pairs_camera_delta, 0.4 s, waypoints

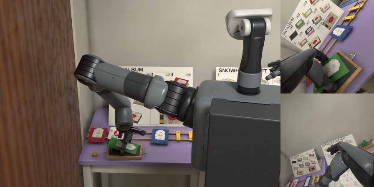R 503 -82 1534, -79 33 51, 39 -38 84, 96, tips 17 -13 122, 29 106 123, 6 107 125, -18 107 121. L -68 230 1774, -20 86 46, -19 42 -88, 76, tips 17 -1 124, 28 -93 125, 6 -93 125, -13 -41 59. Base. Camera 1787, -1 -91 -42

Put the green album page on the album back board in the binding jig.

R: position x=+0 y=+0 z=+0 | L: position x=+0 y=-4 z=-1 rotation rx=-0.1 ry=+0.0 rz=+0.0 grip=-15 thumb thumb_x=+1 thumb_y=-7 thumb_z=+1 index index_x=+0 index_y=+4 index_z=+1 middle middle_x=+0 middle_y=+4 middle_z=+0 ring ring_x=+0 ring_y=-1 ring_z=-2 | base forward=+0 left=+0 turn_left=+0.0
